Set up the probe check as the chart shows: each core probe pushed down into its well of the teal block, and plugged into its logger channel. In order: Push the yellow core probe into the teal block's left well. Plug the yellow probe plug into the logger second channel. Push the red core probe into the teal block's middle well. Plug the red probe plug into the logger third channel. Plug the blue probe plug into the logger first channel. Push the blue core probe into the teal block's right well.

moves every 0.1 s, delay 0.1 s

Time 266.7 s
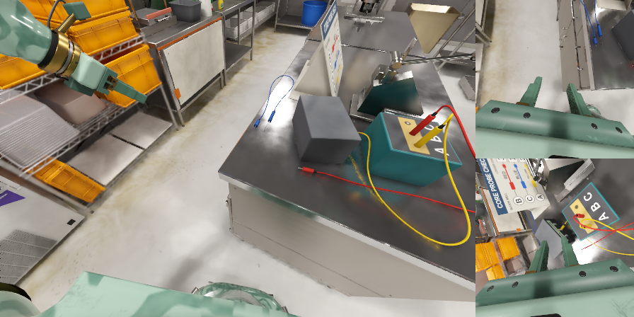C552 R602528319485578560564554446026e631531235 L433560344537581546577500436050e364537268

R486496498500483473500
R488498498498483475500
R490500498497484477500
R494501499498488481500
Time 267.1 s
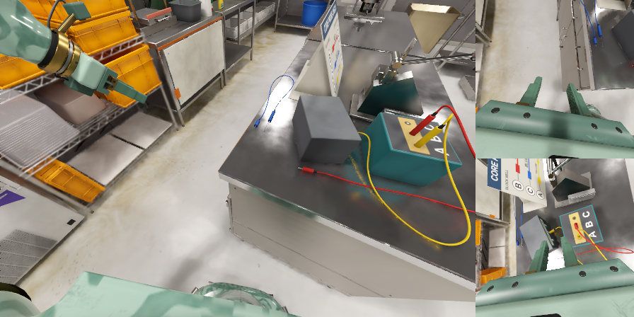C552 R595526319504581558594516471026e629526240 L433560344537581546577500436050e364536268

R497502499498491487500
R499501499499495493500
hold
R500500499500500500500
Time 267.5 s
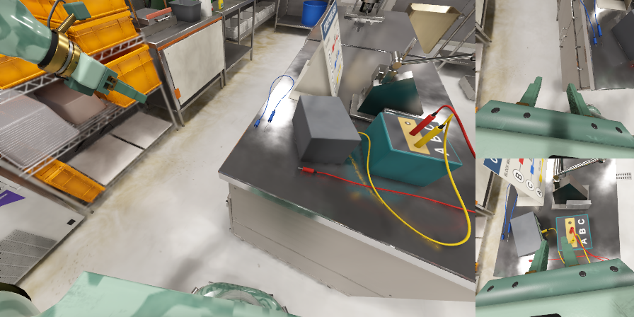C552 R594527319512581557598499481026e627523242 L433560344537581545577500436050e364536268

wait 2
B500505508
B500516524
B500527540
B500534551
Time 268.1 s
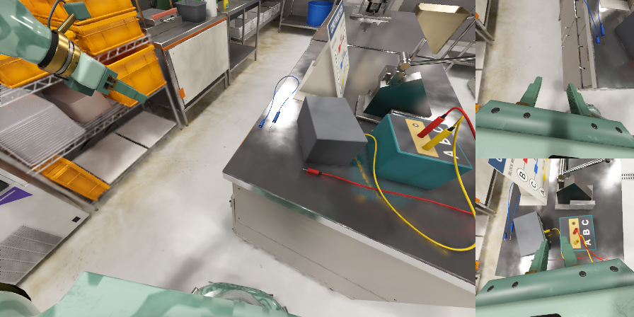C552 R594528318511581557598499481026e626523242 L432560344537581546577501437050e363536268

B500536555
B500533550
B501525537
B501513520
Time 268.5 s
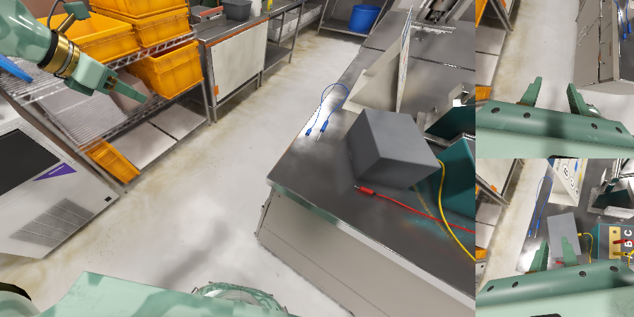C552 R594527318512581557598499481026e626523244 L433560344538581545577500436050e362536266

hold
hold
hold
hold
